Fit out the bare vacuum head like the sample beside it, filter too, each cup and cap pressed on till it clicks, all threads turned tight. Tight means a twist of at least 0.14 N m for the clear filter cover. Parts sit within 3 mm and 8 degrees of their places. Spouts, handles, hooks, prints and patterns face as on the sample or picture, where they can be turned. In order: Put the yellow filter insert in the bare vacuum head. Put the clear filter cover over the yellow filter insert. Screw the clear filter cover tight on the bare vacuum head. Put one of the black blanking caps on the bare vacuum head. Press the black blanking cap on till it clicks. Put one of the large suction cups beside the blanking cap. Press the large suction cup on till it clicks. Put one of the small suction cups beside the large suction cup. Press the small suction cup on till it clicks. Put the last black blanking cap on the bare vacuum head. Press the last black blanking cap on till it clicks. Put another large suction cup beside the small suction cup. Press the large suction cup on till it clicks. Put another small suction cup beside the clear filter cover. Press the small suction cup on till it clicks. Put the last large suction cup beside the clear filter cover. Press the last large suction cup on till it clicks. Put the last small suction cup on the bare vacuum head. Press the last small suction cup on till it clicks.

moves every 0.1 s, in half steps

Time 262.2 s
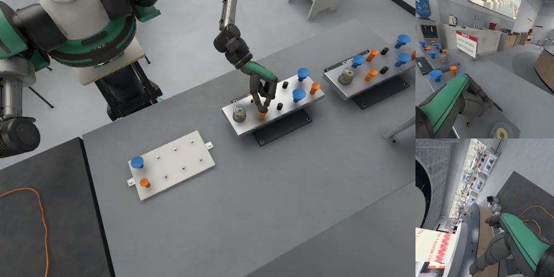C564 R337544272524489404409532474096t515488623i521606624m504606625r487607622l472604602e361625313 L533643342500570429400505505000t523460624i517450625m506457566r491459559l479459553e511611462

L503518495
L503496497m500499498r499499499l500499498
L495476497t494490496i502508496m500499500l500500499
L480454499502502501500t494503499i500494500m500500504r499500503l500500502
L449452497500506500500t495517500i498479501m500501508r500501504l500501503
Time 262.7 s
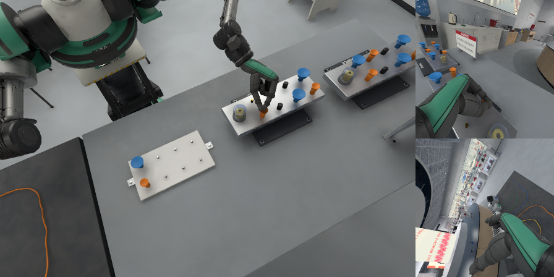C564 R338544271524490404409532474096t515488623i521606624m504606625r487607622l472604602e361625313 L532639341498572431400503506000t520460623i517449625m506456565r490458557l478459552e511610461

L415472486498508501500t496523501i498476501m500501505r500501508l501502507
L394494472498510501500t498519501
L387502465498512501500i499491500m500500502
L387502465498512501500m500500504r500500502l500500502e509512442
L387500467498512501500
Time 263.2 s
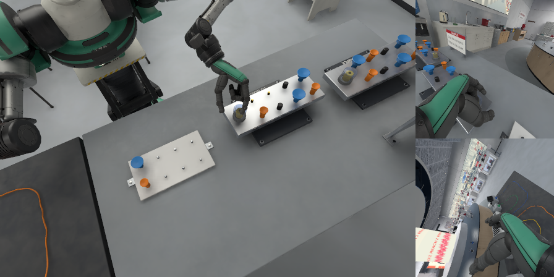C564 R338544271524490404409532474096t515488623i521606624m504606625r487607622l472604602e361625313 L507635335492571430401502514026t515482624i515425626m506457572r490459565l479461559e513612453

L386498469498512501500
L386500469498512501500
L387500467497512503500e497518415
L387502467499512504500e491516409
L387506467499510502500e486518403
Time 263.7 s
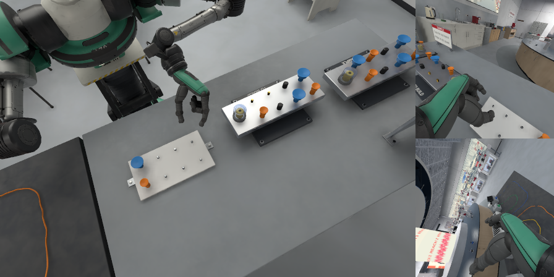C564 R338544271524490404409532474096t515488623i521606624m504606625r487607622l472604602e361625313 L478635327483569430403501524027t515483624i515424626m506457574r490460566l479461560e513617433

L386510469498510501500e476520403
L388522469498512501500e470524408
L395530469498514501500e465528419
L404544471498514501500e464532431
L417548477497512503500e466530446
